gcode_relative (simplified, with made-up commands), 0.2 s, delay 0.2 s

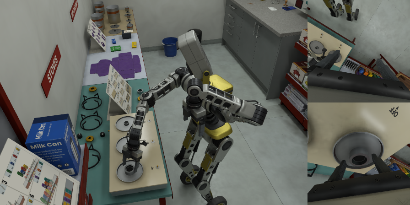R 595 85 117, 34 16 -92, -43 90 0, 76. L 330 311 490, 0 0 -100, 0 100 0, 110. Base. Camera 832 1004 1285, -33 -72 -61, -89 46 -6

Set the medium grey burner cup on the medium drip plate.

T1 G91 G1 X-21.1 Y-37.7 Z16.1 A-0.2 B0.5 C0.0 S76.5
